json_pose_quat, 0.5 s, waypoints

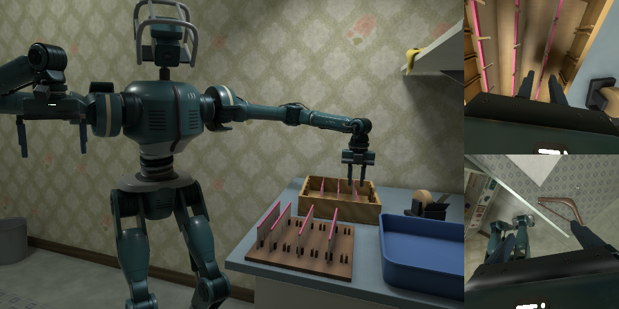R 307 -370 1049, 0 0 -100, 0 -100 0, 110. L 412 590 875, 1 0 -100, 76 64 0, 30. Base. Camera 1161 -403 1180, -84 51 -18, 52 86 2
{"right": {"position": [0.307, -0.370, 1.049], "rotation": [0.000, 1.000, 0.000, 0.000], "gripper": 0.110}, "left": {"position": [0.412, 0.590, 0.875], "rotation": [0.003, 0.422, 0.907, -0.001], "gripper": 0.030}, "base": [0.000, 0.000, 0.000]}

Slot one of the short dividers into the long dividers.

{"left": {"position": [0.418, 0.517, 0.917], "rotation": [0.000, 0.640, 0.768, -0.005]}}
